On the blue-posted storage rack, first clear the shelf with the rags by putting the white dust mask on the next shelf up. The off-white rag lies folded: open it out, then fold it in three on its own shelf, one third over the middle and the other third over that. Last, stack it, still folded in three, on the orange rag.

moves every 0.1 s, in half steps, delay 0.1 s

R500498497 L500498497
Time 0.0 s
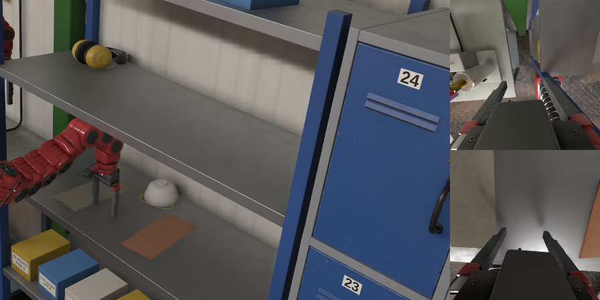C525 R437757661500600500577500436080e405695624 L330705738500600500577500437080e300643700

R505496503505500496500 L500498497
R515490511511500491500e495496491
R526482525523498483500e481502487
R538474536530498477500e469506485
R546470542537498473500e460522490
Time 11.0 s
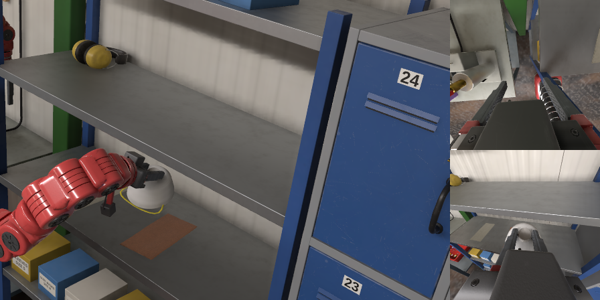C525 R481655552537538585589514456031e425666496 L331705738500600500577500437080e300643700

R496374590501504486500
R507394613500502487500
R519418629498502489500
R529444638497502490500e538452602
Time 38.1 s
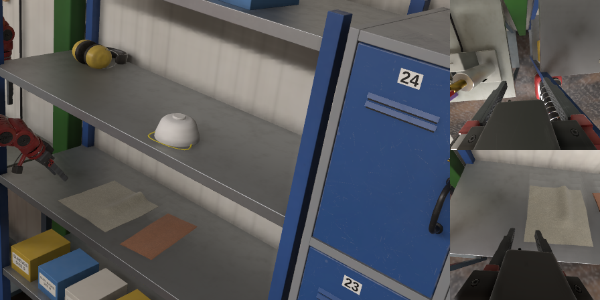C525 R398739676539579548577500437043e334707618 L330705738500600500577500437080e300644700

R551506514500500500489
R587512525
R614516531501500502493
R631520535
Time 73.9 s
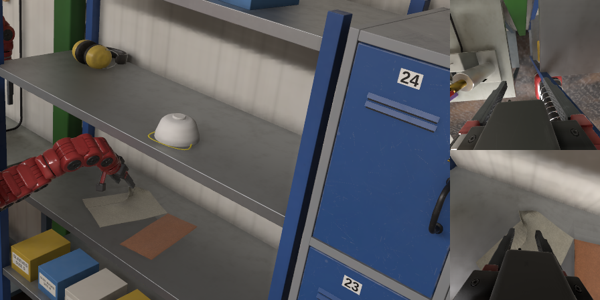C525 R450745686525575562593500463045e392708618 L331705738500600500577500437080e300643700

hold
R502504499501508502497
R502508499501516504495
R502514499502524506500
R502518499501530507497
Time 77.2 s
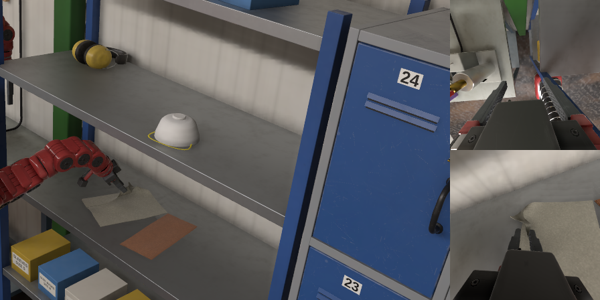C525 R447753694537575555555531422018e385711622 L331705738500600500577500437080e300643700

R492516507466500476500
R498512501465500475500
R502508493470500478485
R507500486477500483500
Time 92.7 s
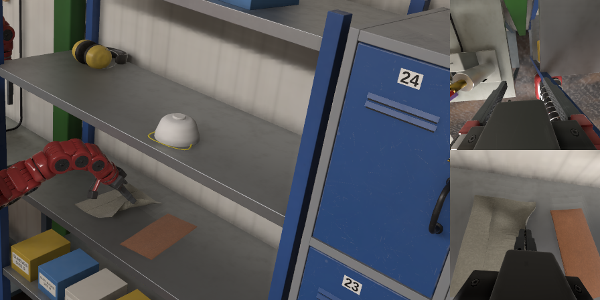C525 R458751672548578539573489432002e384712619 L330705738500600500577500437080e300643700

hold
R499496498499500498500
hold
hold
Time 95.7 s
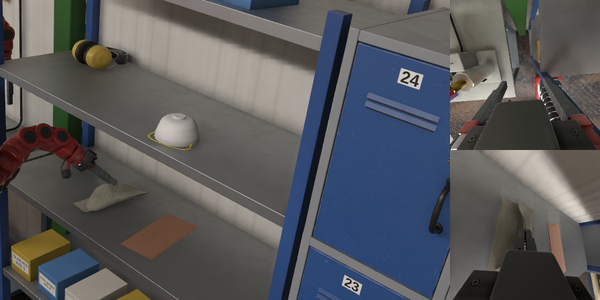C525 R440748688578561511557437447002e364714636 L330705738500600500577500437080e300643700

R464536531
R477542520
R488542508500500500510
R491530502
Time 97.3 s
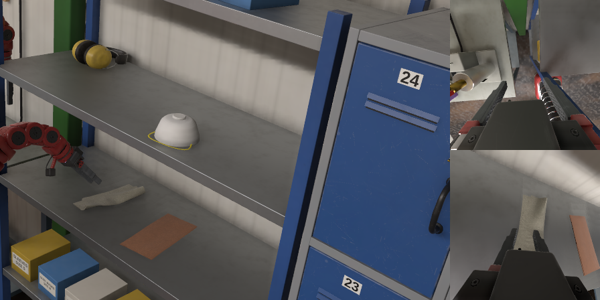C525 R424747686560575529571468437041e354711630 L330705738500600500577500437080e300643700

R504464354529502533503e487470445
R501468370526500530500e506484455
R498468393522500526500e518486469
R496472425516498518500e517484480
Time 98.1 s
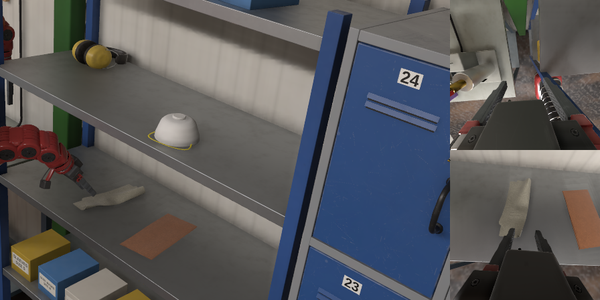C525 R424739658541579546575500434044e352703618 L330705738500600500577500437080e300644700

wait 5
R502496496
hold
hold
hold
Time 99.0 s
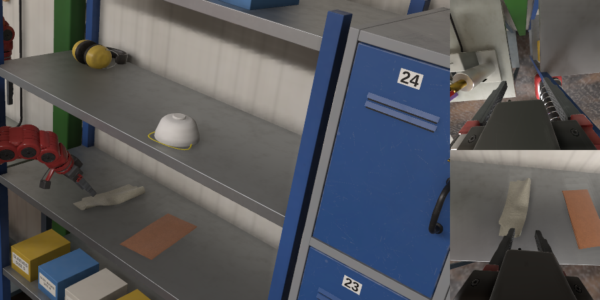C525 R425739658541579546575500434044e352703618 L330705738500600500577500437080e300644700

R502502499500500500478
R503518513
R505540530501496502460e516536494
R508566543
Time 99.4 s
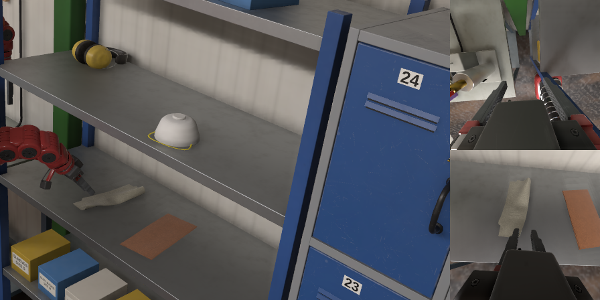C525 R425740658541579546575500434018e352703618 L330705738500600500577500437080e300644700

R512580545501494502500e528564487
R513578528e527562482
R518564508e527554479
R519550492
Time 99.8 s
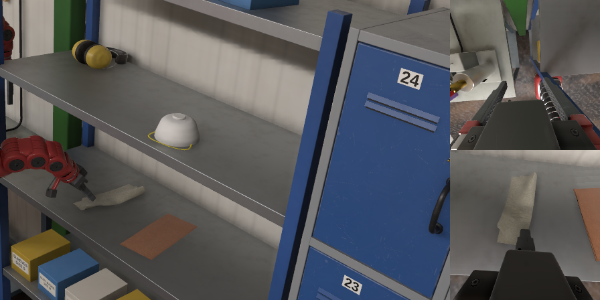C525 R427751665540579547577500436000e355711617 L330705739500600500577500437080e300644700

R520542480
R518526482
R514506485
R512472492
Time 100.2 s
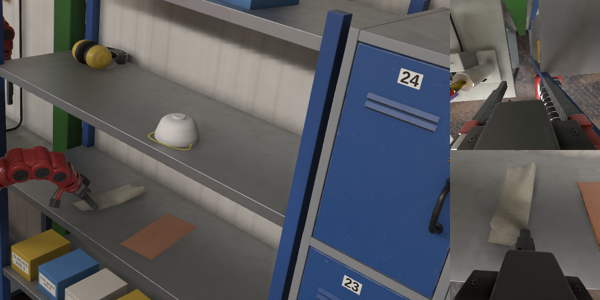C525 R430758663539579547577500436000e358717614 L330705738500600500577500437080e300644700

R511446504
R532442531
R555456561
R581476586
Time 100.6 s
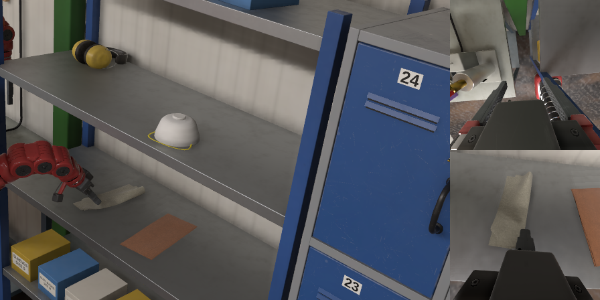C525 R432751665539579547577500436000e361714615 L330705738500600500577500437080e300644700

R596486599
R601494606
R600496607503498500500
R598500605
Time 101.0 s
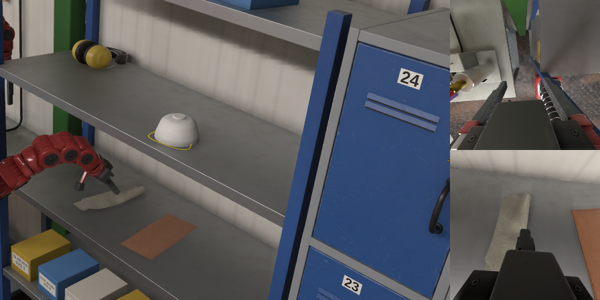C525 R446750680539580546577500436000e377710622 L330705739500600500577500437080e300644700

R593504596503498500500e655462515
R576516577503500500500e630466513
R551532556e594476511
R520536538e550490510
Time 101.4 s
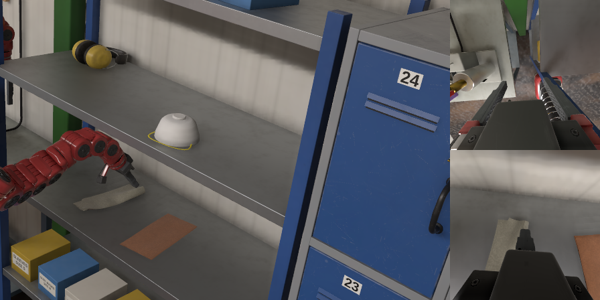C525 R459750696539579547577499437000e398705625 L330705738500600500577500437080e300644700

R494536529
R478532524
R474530519
R479508515
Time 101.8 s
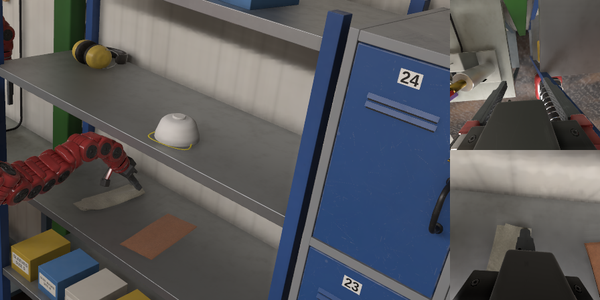C525 R459756700539579547577500436000e404704626 L331705738500600500577500437080e300644700

R487484509 L500498497
R491458502
R493442498500500500510
R484444482500500500508
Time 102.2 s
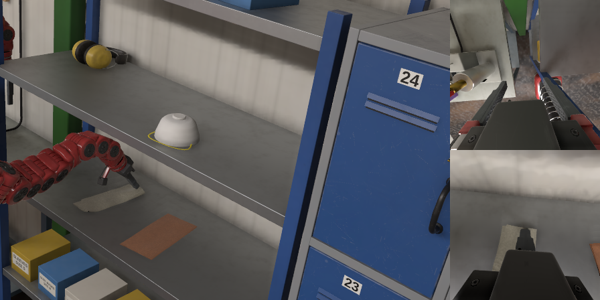C525 R457754702539579547577500436000e402704628 L331705738500600500577500437080e300644700

R470458459500500500514
R450470432
R436472410500502500510
R426472392500504500500e375528481
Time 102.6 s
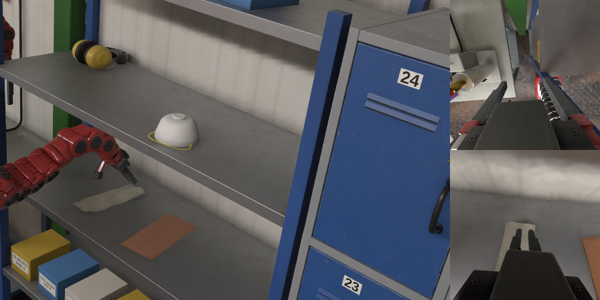C525 R453748697539579548578501437021e396704627 L331705738500600500577500437080e300643700

R421474381498504501508e374518479
R417478376498504501500e374512476
R417480373498506501509
R416480374
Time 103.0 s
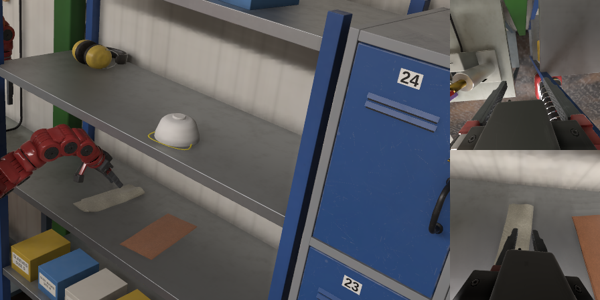C525 R441743680539578548577501436038e377708624 L330705738500600500577500437080e300644700

R417474379497504500504e394492472
R425478391e405480476
R437480412497502500500e418468484
R457488437e444472490
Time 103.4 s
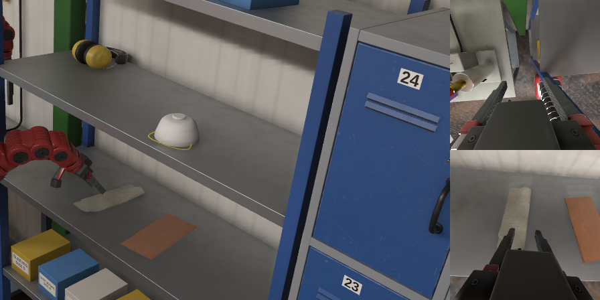C525 R429740663541578548576501434044e360708619 L331705738500600500577500437080e300644700

hold
R489498481
hold
hold
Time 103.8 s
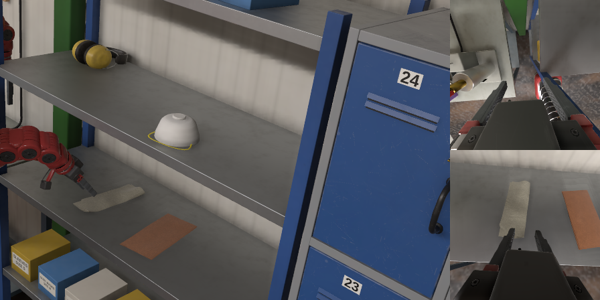C525 R425739657541579547575500434044e353705618 L330705738500600500577500437080e300644700

hold
R516504515500500500495
R533508538500500500487
R555514567e563506525
R571518586500498500485e589514527
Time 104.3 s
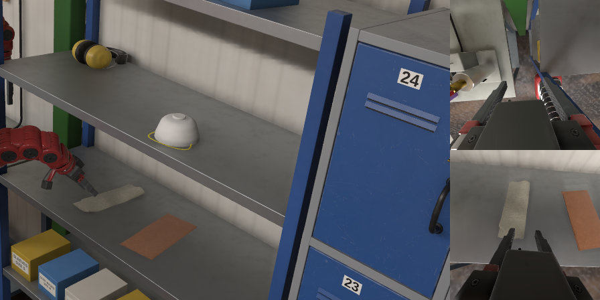C525 R426740659541579546575500434038e354705618 L330705738500600500577500437080e300644700

R583522600
R588524606501498502492
R588524609503498500500
R588524609503496500493
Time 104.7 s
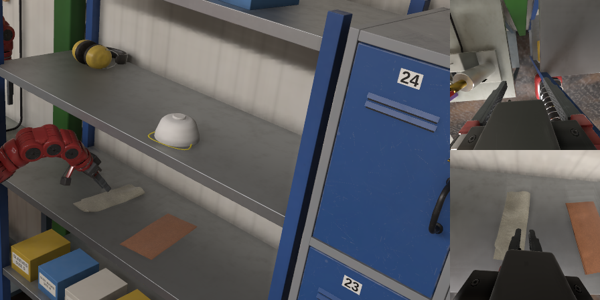C525 R437743673540579545575499434015e368707623 L331705739500600500577500437080e300644700

R587524607
R586526603503496500494
R582530596e648476516
R576536588e637464522
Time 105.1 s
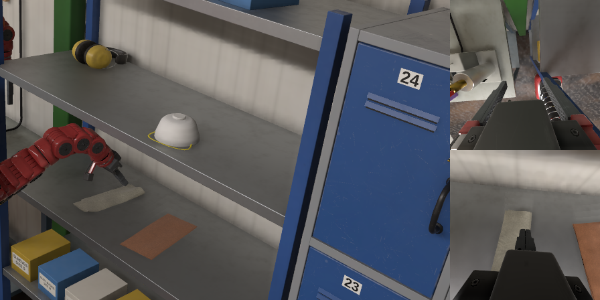C525 R450747691540579546576499435000e388705626 L330705738500600500577500437080e300644700

R558542561e602474521
R536546535
R515546514 L499498496
R501542504
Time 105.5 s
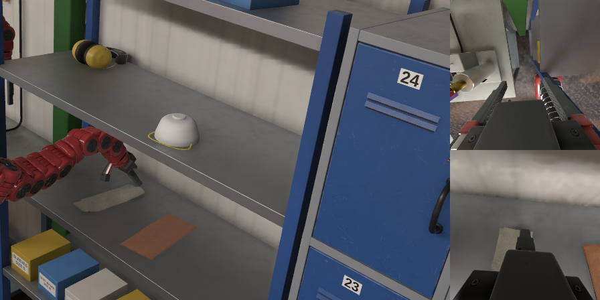C525 R460753702540580546577499436000e405701629 L331705739500600500577500437080e300643700

R496518501
R492496497503502500500
R492470491501504502500
R490452485500506500510
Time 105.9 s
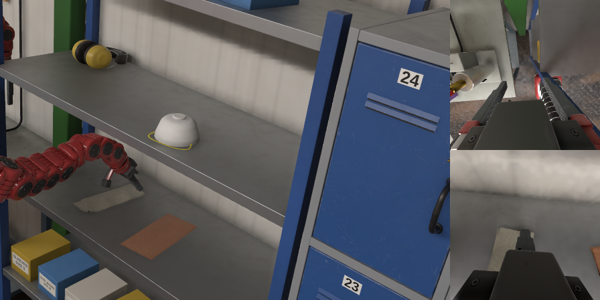C525 R460758703539579547577500436000e406703628 L330705738500600500577500437080e300644700

R481450469500506500509
R465458451502504499521
R449468425
R435472403500502500529e384532476
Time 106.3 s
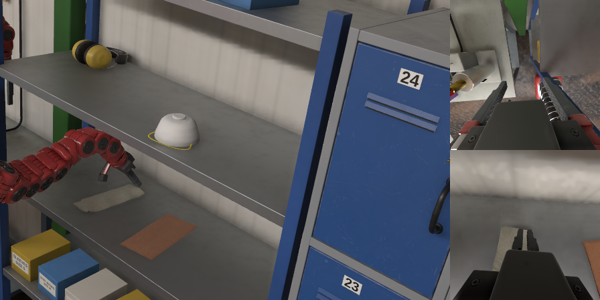C525 R458751700540579546575500434008e400704628 L331705738500600500577500437080e300643700

R424472386
R420474373497504500517
R416476369
R415478367496504501508
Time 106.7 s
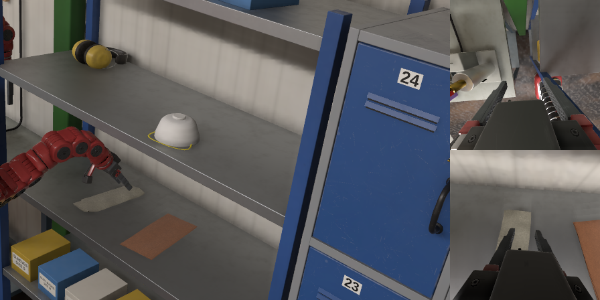C525 R447747686541578547575501434050e382709624 L330705738500600500577500437080e300643700

R422480382 L500496497
R435482403 L500496497
R455488433498502501500
R476490463
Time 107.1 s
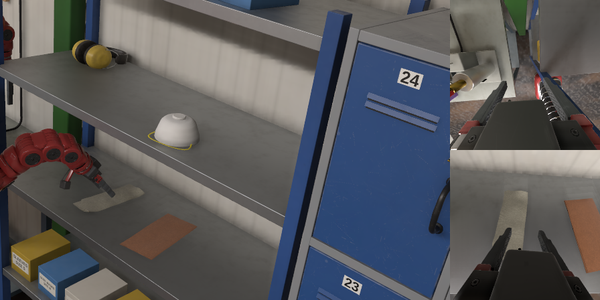C525 R435744667541579546574500433058e366711619 L330705738500600500577500437080e300643700

L500498497
hold
R499498496
hold
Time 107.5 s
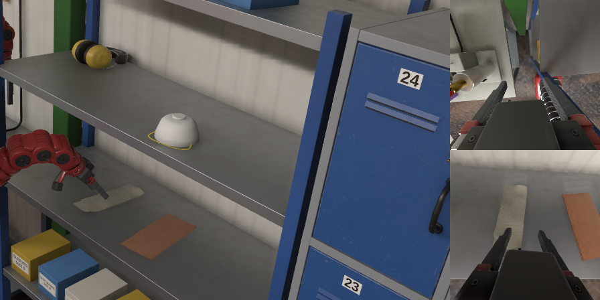C525 R432743663541579545574500432058e363712618 L330705738500600500577500437080e300643700

R500498497
R505506509
R512516524503500503500
R525530544504500505500
R533544564507502508500
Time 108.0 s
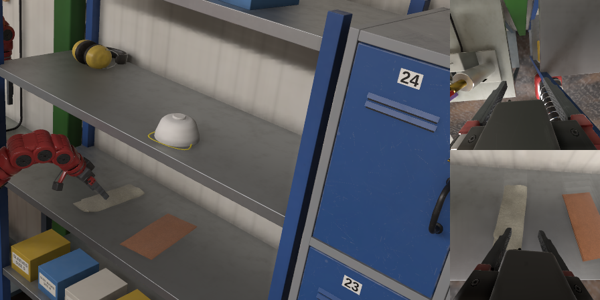C525 R433744664541579545573500432058e363712618 L330705738500600500577500437080e300643700

R542550577509502508500
R543554581511502509500
R540546574
R531538560508500506500
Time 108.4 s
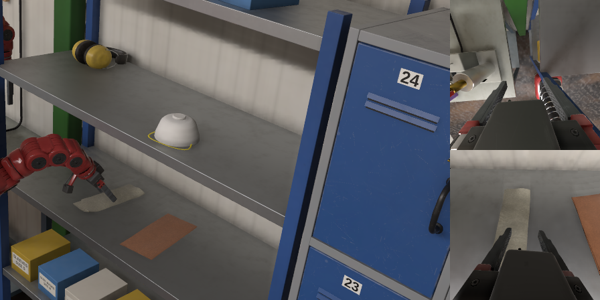C525 R438751675539579547573505431058e371713620 L331705738500600500577500437080e300643700

R521530540
R508528522505500503500
R502524509
R497518505
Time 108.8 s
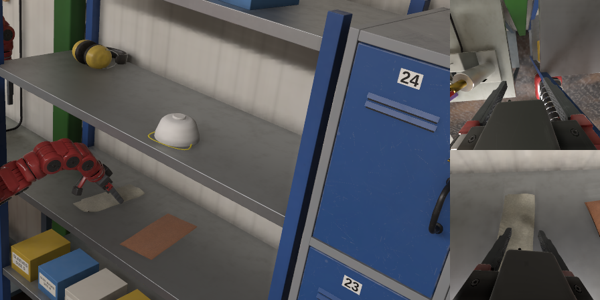C525 R442757683537579549572509431058e378714621 L330705738500600500577500437080e300643700

R495510504
R491504505
R487500509
R484498512501500502491
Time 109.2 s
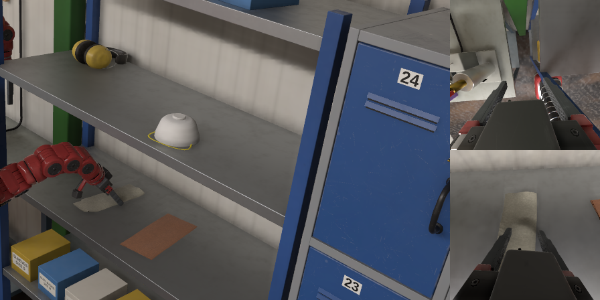C525 R442759684537579550572510431059e377716620 L330705738500600500577500437080e300643700

R485492513507500508500
R488486510514500517486
R494476505524500524500
R496470501528500529490
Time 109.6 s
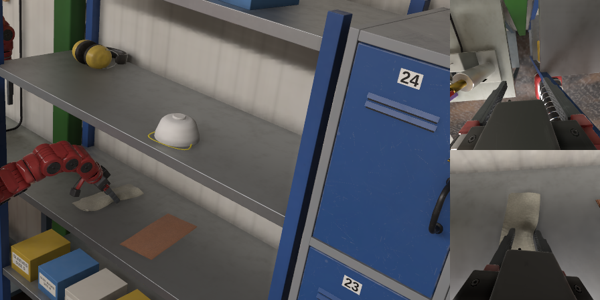C525 R439759686535578551572513432040e377715621 L330705738500600500577500437080e300643700

R494466502530498529500
R493466504528498529490
R492472507521500521492
R489482509513500512497
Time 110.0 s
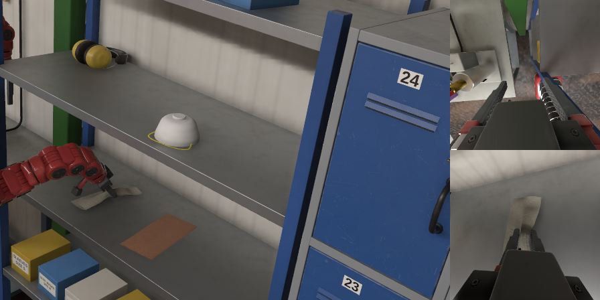C525 R439755687523575562568533435022e381714618 L330705738500600500577500437080e300643700

R485500513501500502500
R483518514492500491500
R485524510487500485500
R491522505484500482481
